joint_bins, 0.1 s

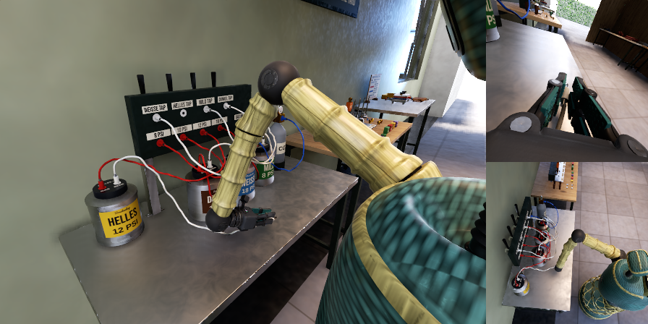R joints 123 -1 18 112 -70 -90 -7, 604 -276 65, -16 -94 -31, -99 17 0, 14. Torso joints 500. Base. Camera 81 315 638, 69 -61 -39, -66 -75 0

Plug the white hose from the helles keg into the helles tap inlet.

137 127 133 141 122 130 125 17 127 128 128 128
